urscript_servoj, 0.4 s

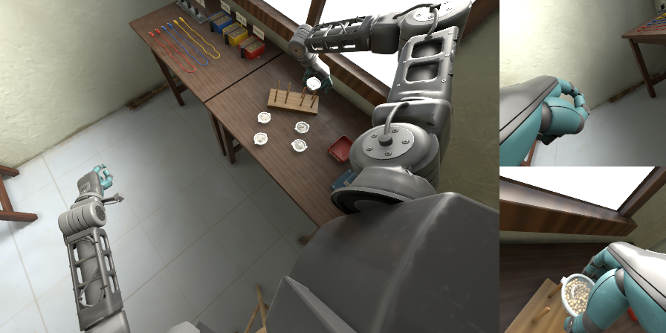R joints 47 96 -79 82 79 -90 149, 234 -740 139, 1 0 -100, -94 -35 -1, 50, tips 17 12 124, 21 78 126, 4 77 125, -13 104 120. L joints 46 13 -49 65 30 -37 19, 719 22 126, 25 -21 -95, -88 35 -31, 0, tips 33 -78 95, 29 -110 122, 6 -40 64, -10 -38 59. Torso joints 409. Base. Camera 186 -49 767, 17 -32 -93, -88 -47 0
servoj([0.8201, 1.6783, -1.3759, 1.4304, 1.3745, -1.5708, 2.5941]) # right
rq_move(122) # right
set_thumb([0.017, 0.012, 0.124]) # right
set_index([0.021, 0.078, 0.126]) # right
set_middle([0.004, 0.077, 0.125]) # right
set_ring([-0.013, 0.104, 0.120]) # right
servoj([0.7996, 0.2252, -0.8611, 1.1273, 0.5220, -0.6423, 0.3401]) # left
rq_move(255) # left
set_thumb([0.033, -0.078, 0.095]) # left
set_index([0.029, -0.110, 0.122]) # left
set_middle([0.006, -0.040, 0.064]) # left
set_ring([-0.010, -0.038, 0.059]) # left
set_torso([0.409])
set_base([0.000, 0.000, 0.0000])

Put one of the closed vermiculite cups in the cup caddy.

servoj([0.7855, 1.6370, -1.4082, 1.3974, 1.3741, -1.5032, 2.6060]) # right
rq_move(128) # right
set_thumb([0.017, 0.014, 0.124]) # right
set_index([0.021, 0.077, 0.125]) # right
set_thumb([0.032, -0.079, 0.095]) # left
set_index([0.029, -0.109, 0.122]) # left
set_base([0.000, 0.000, -0.0001])
